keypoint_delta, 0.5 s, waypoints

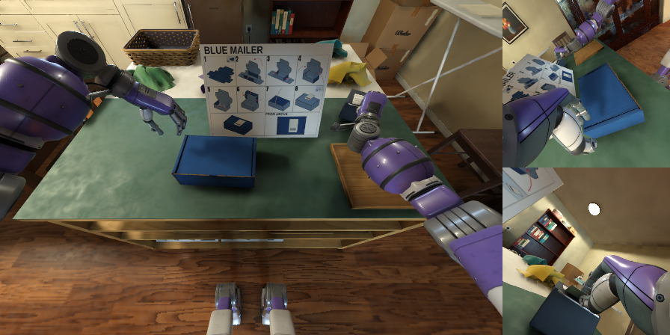R 418 400 531, 39 62 68, 31 -79 54, 0, tips 16 40 123, 21 51 125, 4 53 125, -13 49 121. L -246 362 363, -7 100 -1, -99 -7 -16, 36, tips 15 -21 124, 21 -72 125, 4 -72 125, -12 -73 122. Base. Head 0 57. Camera 495, 0 84 54, 100 0 0

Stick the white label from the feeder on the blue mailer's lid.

R477429460500500501500500501t500508497i499495498m501497499r500498499 L500500499t500499500i500500500m500501500r500500500 B500500500
